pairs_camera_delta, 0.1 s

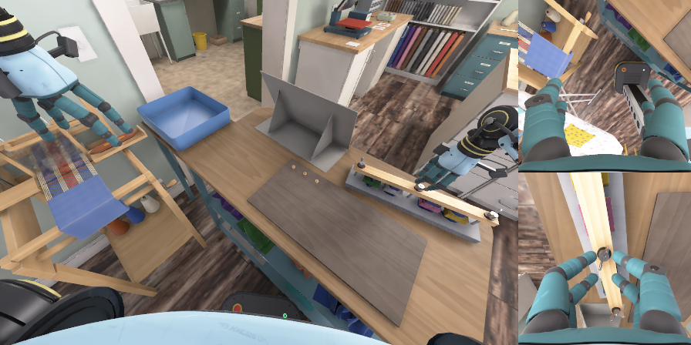R 526 23 560, -4 59 80, -68 57 -46, 20, tips 19 -18 131, 19 18 131, -19 18 131, -19 -18 131. L -324 -78 337, 0 62 78, 99 8 -7, 112, tips 19 66 131, 19 -66 131, -19 -66 131, -19 66 131. Base. Camera 579, 0 -62 -78

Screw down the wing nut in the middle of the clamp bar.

R: position x=+3 y=+1 z=+0 rotation rx=-2.1 ry=+1.9 rz=-1.5 grip=+1 thumb thumb_x=+0 thumb_y=+1 thumb_z=+0 index index_x=+0 index_y=+0 index_z=+0 middle middle_x=+0 middle_y=-1 middle_z=+0 ring ring_x=+0 ring_y=+0 ring_z=+0 | L: position x=+0 y=+0 z=+0 rotation rx=+0.0 ry=+0.0 rz=+0.0 | base forward=+0 left=+0 turn_left=+0.0
